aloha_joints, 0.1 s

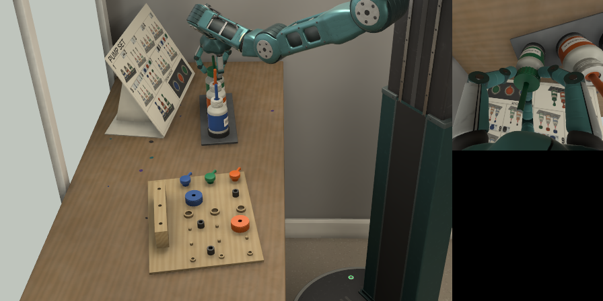R joints 70 54 46 -45 -91 -88, 200 -594 125, -1 -21 -98, 96 29 -7, 44, tips 0 -31 152, 26 15 151, -26 15 152. Torso joints 733. Base. Camera 1084 1072 1094, -40 -73 -56, -86 51 -5
[1.223, 0.938, 0.811, -0.781, -1.588, -1.529, 0.30, 0.000, -0.031, 0.152, 0.026, 0.015, 0.151, -0.026, 0.015, 0.152, 0.733, 0.000, 0.000, 0.000]

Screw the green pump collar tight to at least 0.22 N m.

[1.240, 0.865, 0.964, -0.736, -1.517, -1.720, 0.31, 0.000, -0.032, 0.152, 0.026, 0.015, 0.151, -0.026, 0.016, 0.152, 0.733, 0.000, 0.000, 0.000]
